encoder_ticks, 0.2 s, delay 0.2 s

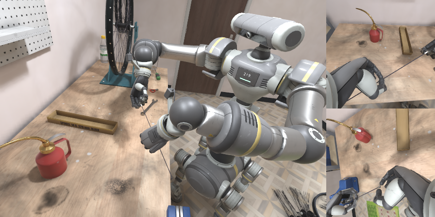R joints 90 69 -69 115 -88 58 -41, 599 -178 1085, 31 91 -28, 28 -37 -88, 5, tips 14 27 90, 15 52 92, 5 37 62, -9 34 55, -18 33 50. L joints 95 16 -70 67 94 -80 39, 644 -54 1046, -59 -32 -74, -79 42 45, 0, tips 15 -33 90, 16 -43 91, 6 -37 57, -8 -34 51, -18 -34 47. Torso joints 222. Camera 938 215 1413, -64 -55 -54, -71 69 13
3072,2828,1259,3354,1049,2707,1583,5,14,27,90,15,52,92,5,37,62,-9,34,55,-18,33,50,3130,2226,1257,2810,3121,1143,2489,0,15,-33,90,16,-43,91,6,-37,57,-8,-34,51,-18,-34,47,222

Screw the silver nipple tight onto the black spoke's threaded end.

2947,2904,1259,3459,604,2379,1454,5,14,27,90,15,52,92,5,36,62,-9,34,55,-18,33,50,3130,2226,1257,2809,3121,1144,2489,0,14,-35,89,16,-40,89,5,-37,57,-8,-35,51,-18,-34,47,222
